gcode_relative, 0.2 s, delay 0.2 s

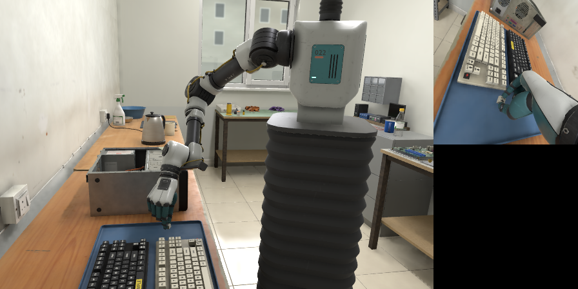R 227 -432 54, 0 -1 -100, 100 2 0, 3, tips 15 33 124, 16 58 126, 7 44 67, -10 40 59, -21 40 54. Base. Camera 1072 -59 529, -94 -25 -24, -26 97 3

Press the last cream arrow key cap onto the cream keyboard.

G91 G1 X1.3 Y8.9 Z3.6 A0.2 B0.1 C9.6 S0.0
M100 (ring) -0.5 0.8 -1.0
M100 (little) -0.3 0.9 -1.1
